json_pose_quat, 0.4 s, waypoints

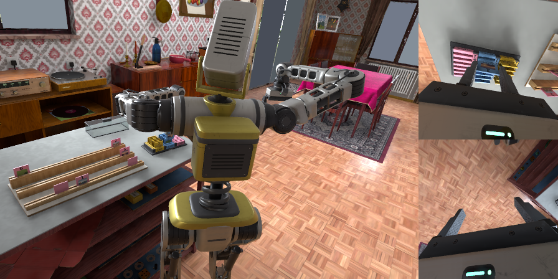R 350 -356 270, 0 0 -100, 0 100 0, 110. L 506 110 98, -7 10 -99, -51 85 12, 47. Base. Camera -728 207 684, 87 -21 -44, -19 -98 10
{"right": {"position": [0.350, -0.356, 0.270], "rotation": [0.000, -0.001, -1.000, 0.000], "gripper": 0.110}, "left": {"position": [0.506, 0.110, 0.098], "rotation": [0.018, 0.268, -0.961, -0.059], "gripper": 0.047}, "base": [0.000, 0.000, 0.000]}

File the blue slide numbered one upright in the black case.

{"left": {"position": [0.506, 0.110, 0.079], "rotation": [0.017, 0.268, -0.962, -0.058], "gripper": 0.043}}
